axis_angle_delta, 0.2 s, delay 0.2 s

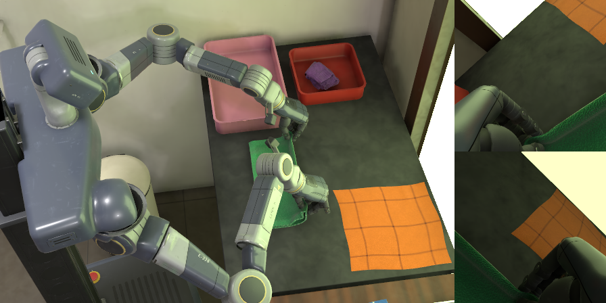R 551 -138 51, -8 2 -100, 99 -9 -8, 2, tips 15 32 124, 20 49 125, 3 49 125, -12 46 122, -28 88 110. L 605 89 51, -8 2 -100, -96 25 8, 0, tips 16 -36 125, 23 -52 126, 3 -51 125, -12 -47 122, -28 -48 109. Base. Camera 110 -959 1429, 17 60 -78, 94 -33 -5

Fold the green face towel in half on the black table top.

right position: 3.6 -1.0 -2.2; rotation: 0.18 0.98 -0.01 2.8; gripper: 0.0; thumb: 0.4 3.3 -1.5; index: -0.1 -1.9 -0.9; middle: 0.1 -0.8 -0.4; ring: 0.0 0.1 0.0; little: 0.0 0.1 0.0
left position: 3.6 -0.8 -2.0; rotation: 0.24 0.97 -0.02 3.1; gripper: 0.0; thumb: 0.4 -3.4 -1.6; index: -0.4 1.9 -0.9; middle: 0.2 0.8 -0.4; ring: 0.0 0.0 0.0; little: 0.0 -0.1 0.0
base: 0.0 0.0 0.0
